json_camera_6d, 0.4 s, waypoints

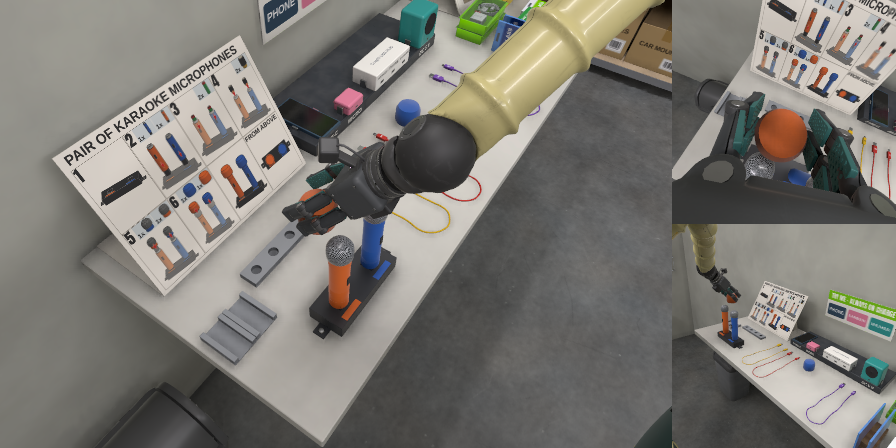R -33 -30 734, -62 21 76, 46 -69 56, 58. Base. Camera 815, 1 -62 -79
{"arm": {"position": [-0.033, -0.030, 0.734], "rotation": [-0.642, -0.690, -0.334, 0.456, -0.694, 0.557], "gripper": 0.058}, "base": [0.000, 0.000, 0.000]}

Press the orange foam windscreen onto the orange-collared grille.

{"arm": {"position": [-0.017, -0.017, 0.728], "rotation": [-0.642, -0.690, -0.334, 0.455, -0.694, 0.558], "gripper": 0.048}, "base": [0.000, 0.000, 0.000]}
